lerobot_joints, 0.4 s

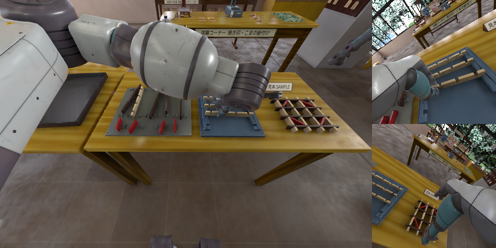R joints 125 90 -64 125 -97 80 -145, 593 -447 240, 0 0 -100, 100 0 0, 119, tips 21 -14 152, 30 130 154, 6 130 155. L joints 132 16 -100 121 54 -98 118, 623 -119 37, 7 -1 -100, -98 -21 -6, 0, tips 21 -45 153, 25 -69 155, 8 -56 79. Torso joints 287. Base. Head 3 52. Camera 251 3 421, 61 3 -79, 4 -100 0
{"right_j1.pos": 124.9, "right_j2.pos": 90.2, "right_j3.pos": -64.1, "right_j4.pos": 124.8, "right_j5.pos": -96.9, "right_j6.pos": 79.9, "right_j7.pos": -144.7, "right_grip.pos": 100, "right_thumb_x.pos": 21.3, "right_thumb_y.pos": -13.6, "right_thumb_z.pos": 151.9, "right_index_x.pos": 29.9, "right_index_y.pos": 129.6, "right_index_z.pos": 153.6, "right_middle_x.pos": 5.8, "right_middle_y.pos": 130.3, "right_middle_z.pos": 154.5, "left_j1.pos": 132.0, "left_j2.pos": 16.1, "left_j3.pos": -100.3, "left_j4.pos": 121.2, "left_j5.pos": 54.0, "left_j6.pos": -97.6, "left_j7.pos": 118.2, "left_grip.pos": 0, "left_thumb_x.pos": 21.5, "left_thumb_y.pos": -45.4, "left_thumb_z.pos": 153.2, "left_index_x.pos": 25.1, "left_index_y.pos": -68.7, "left_index_z.pos": 155.3, "left_middle_x.pos": 8.4, "left_middle_y.pos": -55.6, "left_middle_z.pos": 79.1, "t1.pos": 286.9, "forward.pos": 0.0, "left.pos": 0.0, "turn_left.pos": 0.0, "pan.pos": 2.6, "tilt.pos": 52.1}

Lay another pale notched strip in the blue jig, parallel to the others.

{"right_j1.pos": 124.9, "right_j2.pos": 90.2, "right_j3.pos": -64.1, "right_j4.pos": 124.8, "right_j5.pos": -96.9, "right_j6.pos": 79.9, "right_j7.pos": -144.7, "right_grip.pos": 100, "right_thumb_x.pos": 21.2, "right_thumb_y.pos": -13.5, "right_thumb_z.pos": 151.9, "right_index_x.pos": 30.0, "right_index_y.pos": 129.5, "right_index_z.pos": 153.6, "right_middle_x.pos": 5.7, "right_middle_y.pos": 130.2, "right_middle_z.pos": 154.5, "left_j1.pos": 130.9, "left_j2.pos": 16.7, "left_j3.pos": -100.5, "left_j4.pos": 121.6, "left_j5.pos": 52.6, "left_j6.pos": -96.8, "left_j7.pos": 119.3, "left_grip.pos": 0, "left_thumb_x.pos": 22.4, "left_thumb_y.pos": -54.7, "left_thumb_z.pos": 150.2, "left_index_x.pos": 26.5, "left_index_y.pos": -58.9, "left_index_z.pos": 152.1, "left_middle_x.pos": 8.4, "left_middle_y.pos": -55.6, "left_middle_z.pos": 79.0, "t1.pos": 286.9, "forward.pos": -0.1, "left.pos": -0.1, "turn_left.pos": 0.0, "pan.pos": 2.5, "tilt.pos": 52.1}
